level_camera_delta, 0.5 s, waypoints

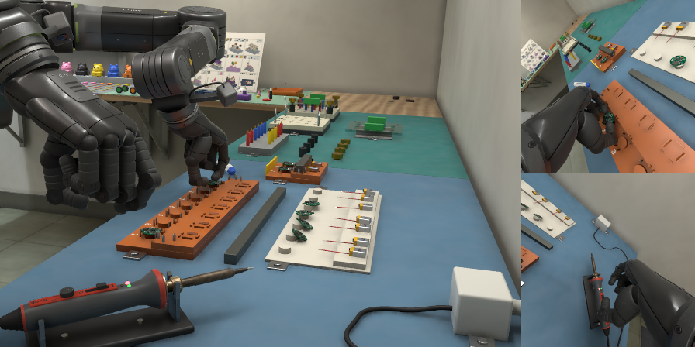R -145 174 509, 0 100 0, 97 0 -23, 15, tips 17 26 107, 18 68 108, 6 43 74, -10 40 66, -22 39 60. L -81 262 938, 1 100 0, -45 1 -89, 9, tips 18 -29 106, 18 -63 108, 6 -44 65, -10 -42 58, -22 -41 53. Base. Camera 1066, 1 25 97, 100 -3 0

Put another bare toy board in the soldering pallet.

R500500500500500500501t500500500i500500500m500500500r500500500l501500499 L494503500501495501497t500498499i500504498m500500500r500500500l500500500 B500500500
